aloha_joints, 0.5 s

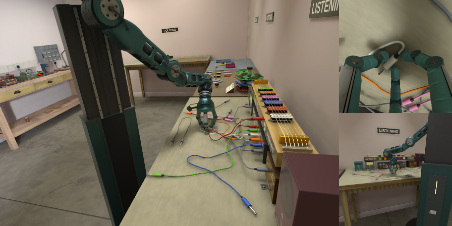R joints -95 41 34 -26 -109 -35, 93 436 20, 6 0 -100, -65 76 -4, 28, tips 0 -22 153, 19 11 152, -19 11 152. Torso joints 811. Base. Camera 763 -252 505, -77 52 -38, 59 80 -10
[-1.666, 0.712, 0.593, -0.454, -1.894, -0.618, 0.19, 0.000, -0.022, 0.153, 0.019, 0.011, 0.152, -0.019, 0.011, 0.152, 0.811, 0.000, 0.000, 0.000]

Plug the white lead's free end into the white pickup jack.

[-1.664, 0.727, 0.537, -0.446, -1.852, -0.596, 0.15, 0.000, -0.018, 0.153, 0.016, 0.009, 0.153, -0.016, 0.010, 0.152, 0.811, 0.000, 0.000, 0.000]
